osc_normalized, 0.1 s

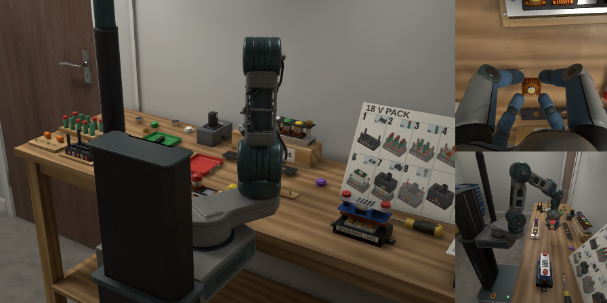R 472 69 99, 1 0 -100, 75 66 0, 41, tips 0 -29 157, 30 0 157, 0 31 158, -31 0 157. Base. Camera -1013 -761 875, 77 50 -40, 54 -84 0

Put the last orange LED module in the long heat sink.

[-0.111, 0.085, -0.003, 0.000, 0.002, 0.014, 0.67, 0.000, 0.000, 0.000, 0.000, 0.000, 0.000, 0.000, 0.000, 0.000, 0.000, 0.000, 0.000, 0.000, 0.000, 0.000]
